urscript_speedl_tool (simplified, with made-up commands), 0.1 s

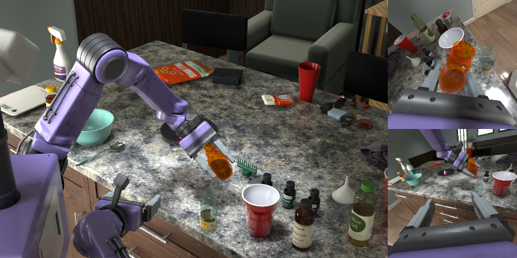R -135 728 996, 27 28 92, 96 -1 -28, 88. L 70 786 1219, 65 56 -52, -76 51 -40, 54. Camera 918, 0 48 88, 100 1 0

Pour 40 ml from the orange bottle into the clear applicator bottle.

right: speedl(in_tool([0.000, 0.000, 0.000, 0.00, 0.00, 0.00]), a=5)
right: rq_move(16)
left: speedl(in_tool([0.031, -0.022, 0.085, 0.25, -0.04, 0.73]), a=5)
left: rq_move(133)
